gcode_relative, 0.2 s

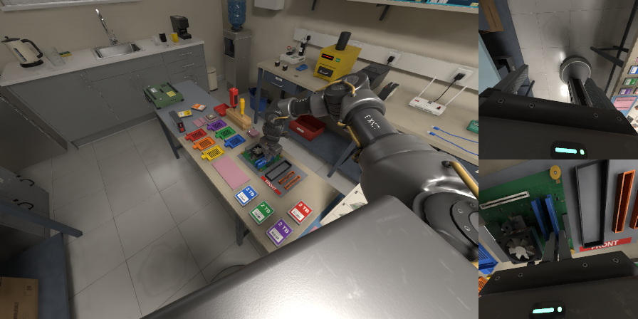R 565 -379 58, 0 0 -100, -97 -26 0, 5. L 479 416 438, 0 0 -100, 0 -100 0, 110. Base. Camera 121 -30 700, 59 -25 -77, -39 -92 0

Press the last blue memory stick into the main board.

T1 G91 G1 X0.3 Y0.3 Z-4.6 A0.0 B0.0 C0.0 S0.0
